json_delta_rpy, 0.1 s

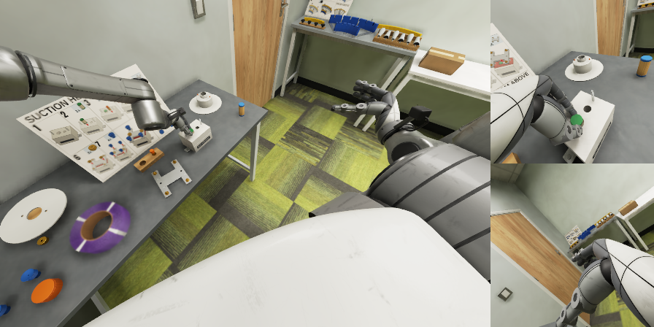R 378 -479 326, 94 30 -17, 31 -95 6, 104, tips 9 -10 133, 25 112 135, 7 113 135, -11 113 131. L 694 -24 92, -3 -34 -94, -100 7 0, 10, tips 15 -31 134, 18 -66 136, 7 -49 67, -11 -46 61. Base. Head -25 57. Camera 119 -32 613, 50 -23 -84, -42 -91 0

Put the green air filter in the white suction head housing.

{"left": {"grip": 0.08, "thumb": {"thumb_x": 0.0, "thumb_y": 3.1, "thumb_z": 1.0}, "index": {"index_x": 0.0, "index_y": -3.1, "index_z": 1.0}}}
